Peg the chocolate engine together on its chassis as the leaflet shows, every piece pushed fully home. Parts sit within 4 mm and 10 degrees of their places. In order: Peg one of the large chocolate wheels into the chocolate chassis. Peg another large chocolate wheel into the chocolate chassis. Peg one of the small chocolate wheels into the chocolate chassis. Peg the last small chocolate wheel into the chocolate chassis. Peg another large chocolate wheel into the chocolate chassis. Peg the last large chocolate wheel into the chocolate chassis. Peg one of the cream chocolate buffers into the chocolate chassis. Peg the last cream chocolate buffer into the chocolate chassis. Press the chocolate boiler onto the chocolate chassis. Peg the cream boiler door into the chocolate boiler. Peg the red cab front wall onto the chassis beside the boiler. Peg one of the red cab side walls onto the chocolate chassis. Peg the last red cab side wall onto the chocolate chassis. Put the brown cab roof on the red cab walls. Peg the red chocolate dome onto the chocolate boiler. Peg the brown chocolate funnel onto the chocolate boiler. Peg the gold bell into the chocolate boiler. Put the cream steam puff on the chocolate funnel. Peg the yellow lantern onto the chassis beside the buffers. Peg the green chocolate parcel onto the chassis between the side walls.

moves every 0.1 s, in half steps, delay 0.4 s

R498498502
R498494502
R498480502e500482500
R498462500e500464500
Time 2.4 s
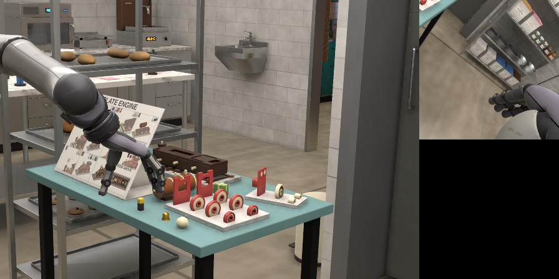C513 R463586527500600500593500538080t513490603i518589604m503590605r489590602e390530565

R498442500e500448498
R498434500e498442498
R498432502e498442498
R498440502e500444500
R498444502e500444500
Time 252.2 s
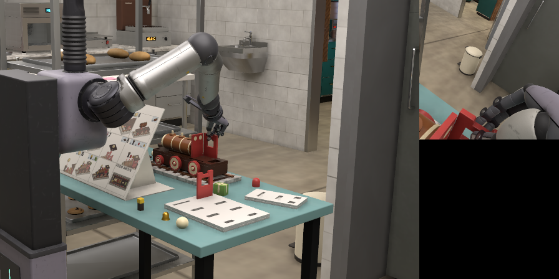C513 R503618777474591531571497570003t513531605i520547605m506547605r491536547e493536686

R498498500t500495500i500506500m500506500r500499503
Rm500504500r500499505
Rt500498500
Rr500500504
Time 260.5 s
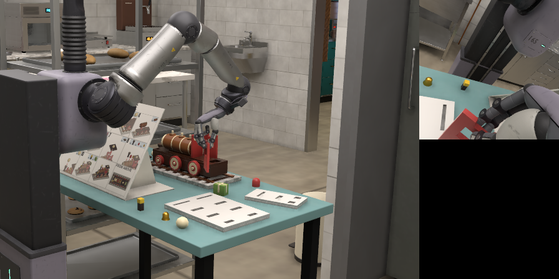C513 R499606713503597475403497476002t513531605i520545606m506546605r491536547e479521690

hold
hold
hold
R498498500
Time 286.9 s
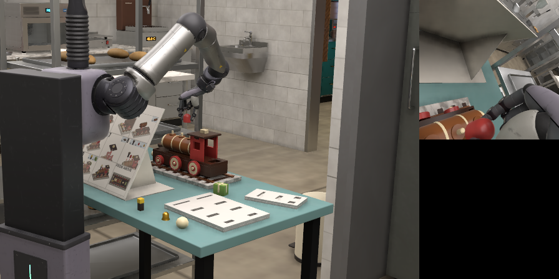C513 R479606790496600501404496526011t513523604i513556605m505538554r491535549e485526727

hold
hold
hold
R499500496499500496500
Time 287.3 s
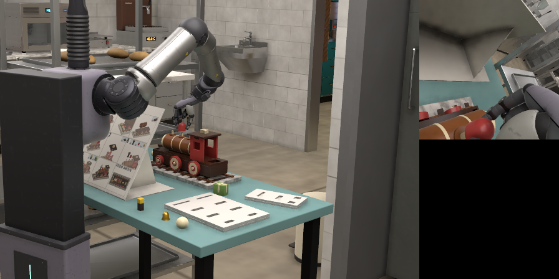C513 R478612791495600501404495526011t513523604i513555605m505538554r491536548e486528729

R499502494497500495500
R499502496497500495500
R498504498
R498504498
R498506498500500498500
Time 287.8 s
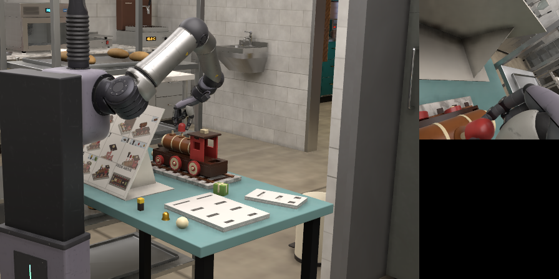C513 R478612791496600502403496526011t513523604i513555605m505538554r491536548e486528729

R496508499
R496510499
R496508501
hold
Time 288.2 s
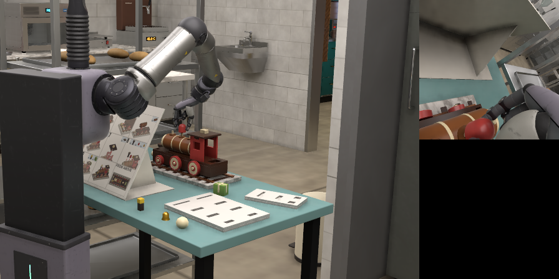C513 R478613790498600500403498526011t513523604i513555605m505538554r491536548e486528729

hold
hold
hold
R498500498
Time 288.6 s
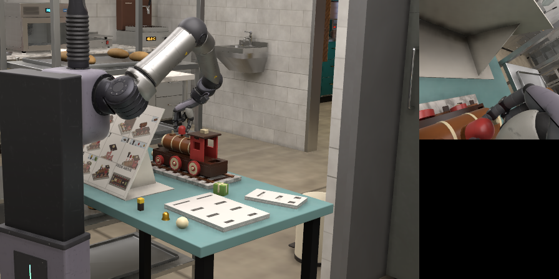C513 R478615790498600500403498526011t513523604i513556605m505538554r491536548e486528730

R500504498
R500510498
R498514500
R498512500
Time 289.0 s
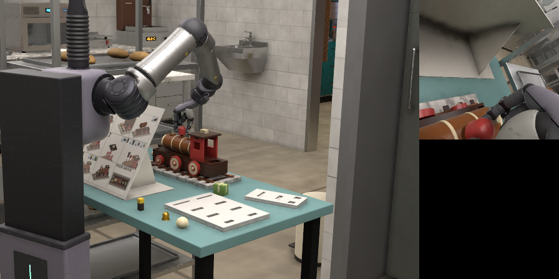C513 R478615790498600500403498526011t513523604i513556605m505538554r491536548e486528730

Rt501505499i500495498
Rt500502500i500498500
Rt500499500i500501500
Rt500497500i500502500
